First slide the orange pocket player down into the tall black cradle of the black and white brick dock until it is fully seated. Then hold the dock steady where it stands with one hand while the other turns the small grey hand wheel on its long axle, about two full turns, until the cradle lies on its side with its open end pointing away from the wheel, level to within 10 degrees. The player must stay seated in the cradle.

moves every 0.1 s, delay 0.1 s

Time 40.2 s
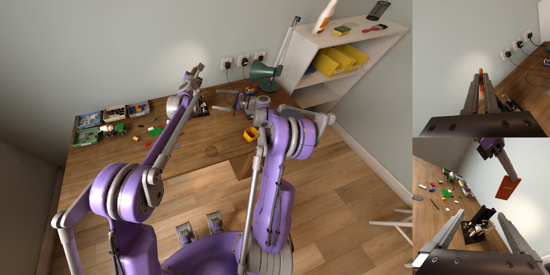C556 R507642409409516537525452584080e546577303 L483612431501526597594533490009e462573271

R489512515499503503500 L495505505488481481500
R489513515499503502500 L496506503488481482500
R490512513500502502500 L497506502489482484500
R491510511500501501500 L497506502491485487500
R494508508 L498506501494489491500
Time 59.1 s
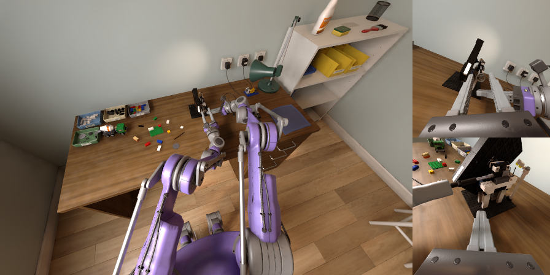C556 R499688426419553523528501596000e543605323 L496668414476497597573433516035e481603290

L500501501508501469500
L500501501504500485500
hold
hold
L500500500499500500465
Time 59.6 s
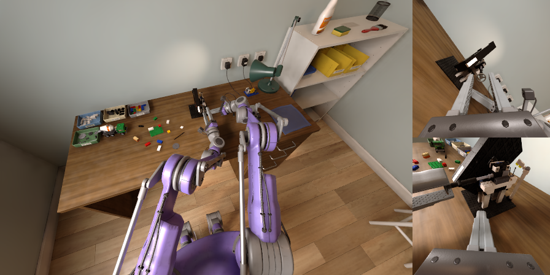C556 R499688426419553523528501596000e543605323 L496669414475496597543410507035e481603290

hold
hold
L500501501
hold
hold
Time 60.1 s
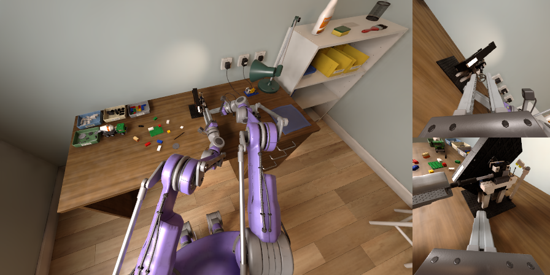C556 R499688426419553523528501596000e543605323 L496669413475497597543410508021e481603290

L501501501500500503500
L501501501496500516500
L501501501492499531500
L500501501489499544500
L500501501488499551500
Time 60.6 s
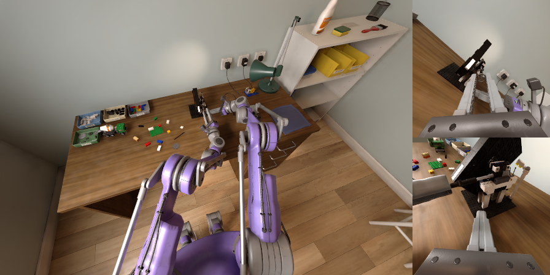C556 R499688426419553523528501596000e543605323 L496669413475497597575436517021e481603290

L500501501487499554500
L500501501486498554500
L500501501486498554500
L500501501486498554500
L500501501486498554500
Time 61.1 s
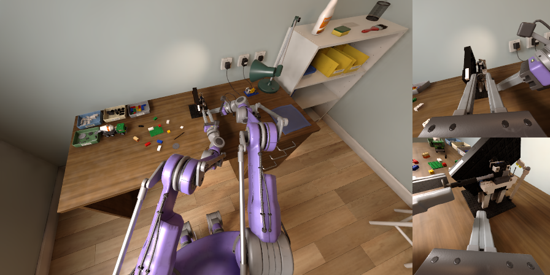C556 R499688426419553523528501596000e543605323 L496668413475496597591533525021e481603290

L500501501486498555500
L500501501486498555500
L500501501486498554500
L500501501486498554500
L500501501486498553500
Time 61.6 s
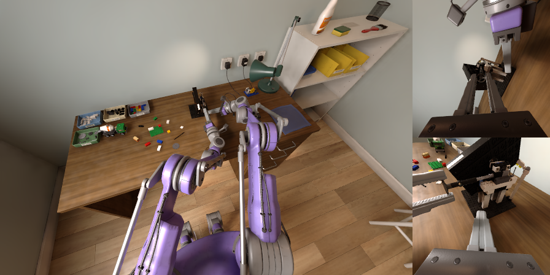C556 R499688426419553523528501596000e543605323 L496669413475496597518598508021e481603290

L500501501488498548500
L500501501490499539500
L500500501494499523500
hold
hold
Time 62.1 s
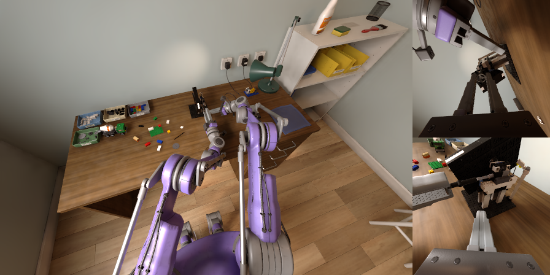C556 R499688426419553523528501596000e543605323 L496669413476496597462592494021e481603290

L500500501500500500500
L500500501500500500514
hold
hold
hold
L500501501500500498500
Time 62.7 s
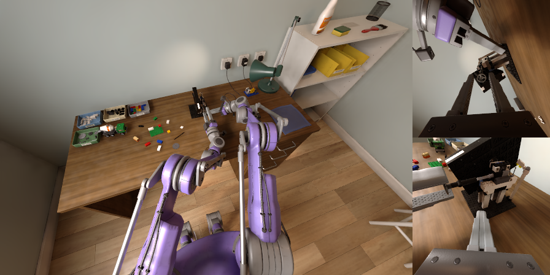C556 R499688426419553523528501596000e543605323 L496668413476496597462592494035e481603290

L500501501504501485500
L500501501508501469500
L500501501511502456500
L500501501512502449500
L499501500513502446500
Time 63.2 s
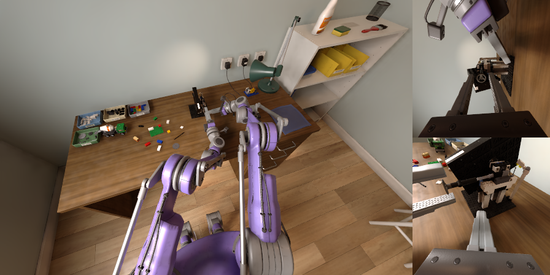C556 R499688426419553523528501596000e543605323 L496669414476496597521597509035e481603290

L500501500513502446500
L500501501514502446500
L500501501514502446500
L500501501513502446500
L500500501513502445500
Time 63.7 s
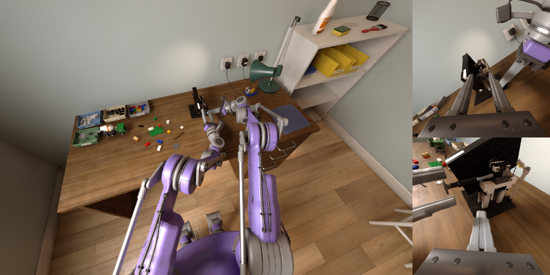C556 R499688426419553523528501596000e543605323 L496669413476496597592530524035e481603290

L500500501514502445500
L500501501514502446500
L500501501513502446500
L500501501513502446500
L500501501512502452500
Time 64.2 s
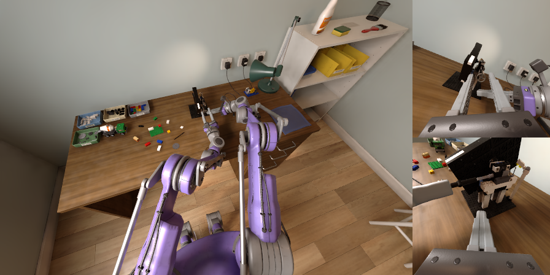C556 R499688426419553523528501596000e543605323 L496669414476496597573433516035e481603290

L500501501510501461500
L500501501506501477500
hold
L500500500500500499500
hold
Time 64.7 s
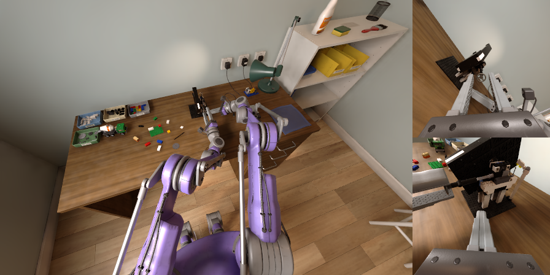C556 R499688426419553523528501596000e543605323 L496669413476496597543410507035e481603290

L500501501500500500465
hold
L500501501
hold
L500500501499500503500
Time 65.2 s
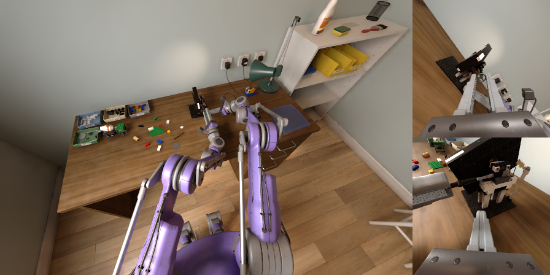C556 R499688426419553523528501596000e543605323 L496669413476496597544410507022e481603290

L500500501496499516500
L500501501492499531500
L500500501489498543500
L500500501487498550500
L500500501486498554500
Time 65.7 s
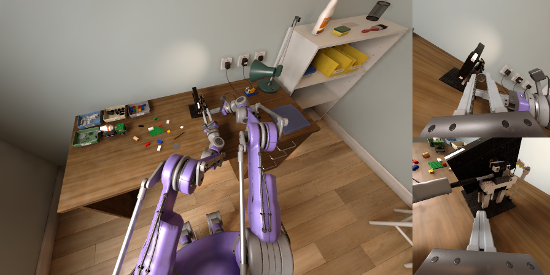C556 R499688426419553523528501596000e543605322 L496669413476496597586452520022e481603290

L500500501487498555500
L500500501487498555500
L500500501487498554500
L500500501487498554500
L500500501487498555500
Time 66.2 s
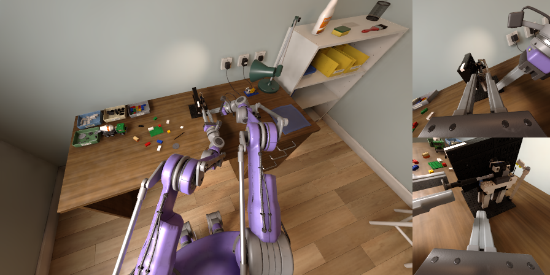C556 R499688426419553523528501596000e543605323 L496669413476496597583552523022e481603290

L500500501486498555500
L500500501487498554500
L500500501487498554500
L500500501487498554500
L500500501488498548500
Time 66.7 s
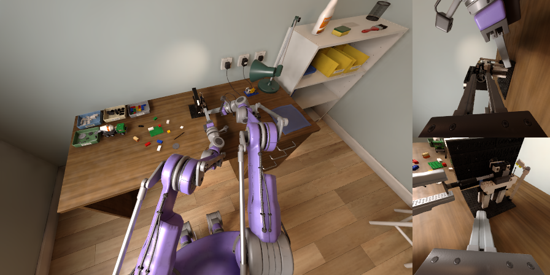C556 R499688426419553523528501596000e543605323 L496669413476497597498600503022e481603290

L500500501491498539500
L500501501495499523500
L500501501498500509500
hold
hold
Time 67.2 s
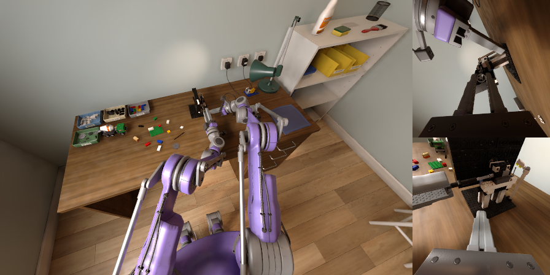C556 R499688426419553523528501596000e543605323 L496669414475497597462592494022e481603290

L500500501500500500516
hold
hold
hold
L501501499
L503501492
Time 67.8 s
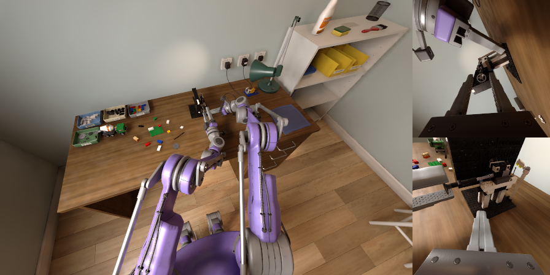C556 R499688426419553523528501596000e543605323 L496668413475496597461592494038e481603290

R500503500 L505501484
R505488499 L506498475
R510472497 L507495470
R518463495 L505495478
R521467493
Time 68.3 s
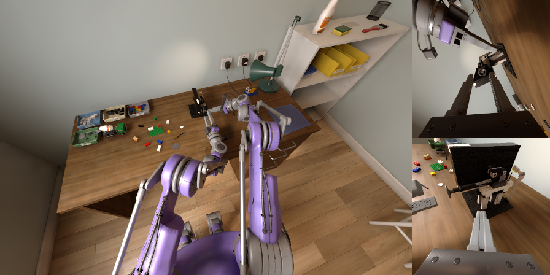C556 R502680425419554523528500596000e544598319 L499667402476497597461592494038e483597286

R515481496
R505494499
hold
R500500500
hold
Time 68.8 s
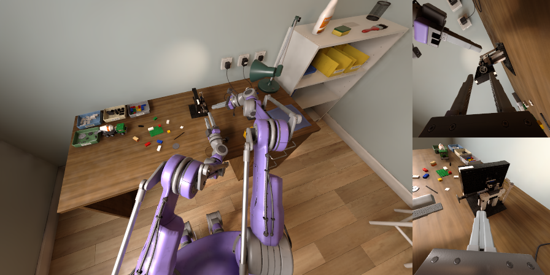C556 R507673424419554523528500596000e545595317 L499667401475497597461592494038e483597286

hold
R503500491500500500540 L502497492502500494522
R506500481500500500540 L504493483503501488500
R508500476500500500540 L505491478503501486500
R508500477500500500540 L505491480503501487500
R506500482500500500536 L504494485503500490500
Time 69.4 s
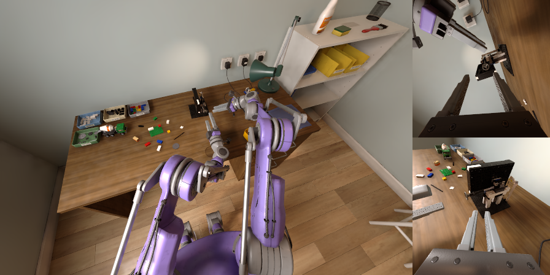C556 R509673416419554523528500596031e546589313 L500664394476497597477597498060e483592282

R504500487 L503496489502500493500
L502497494501500496500
R501500498 L501499498
hold
hold
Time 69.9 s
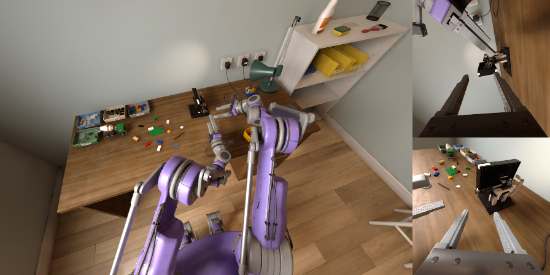C556 R511673412419554524528500596059e546586311 L502663390476496597486599500060e484591281

hold
hold
hold
hold
hold
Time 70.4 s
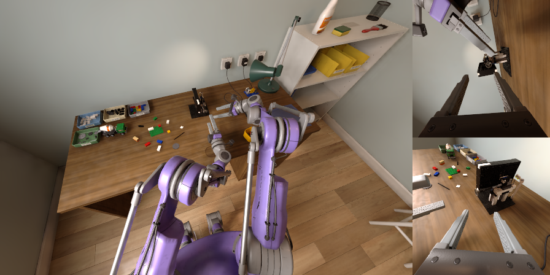C556 R511673412419554523528500596059e546586311 L502663390476496597486599500060e484591281

hold
hold
hold
hold
hold
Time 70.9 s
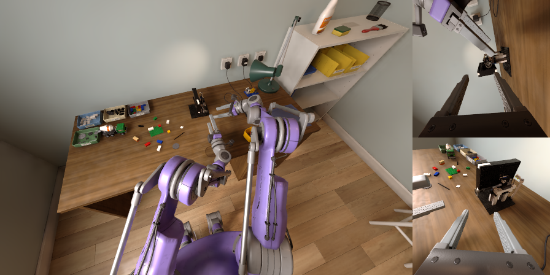C556 R511673412419554523528500596059e546586311 L502663390476496597486599500060e484591281

done
